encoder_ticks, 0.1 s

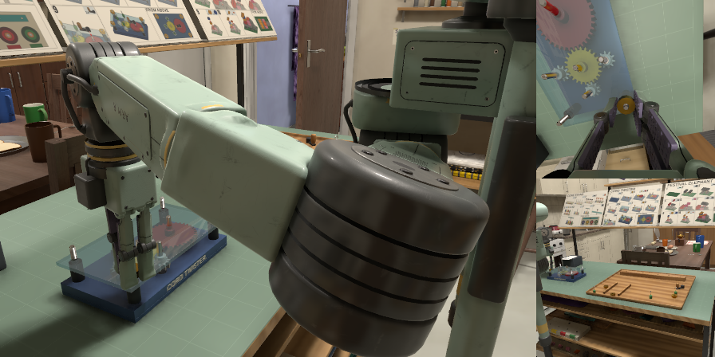R joints -104 100 73 127 72 97 78, 511 227 78, 1 0 -100, -97 24 -1, 25. Torso joints 599. Base. Camera 127 559 384, 44 -82 -36, -88 -47 0
865,3183,2881,3496,2872,3148,2939,25,599,0,0,2048

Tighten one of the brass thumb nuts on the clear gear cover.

866,3179,2879,3496,2873,3152,2990,15,599,0,0,2048
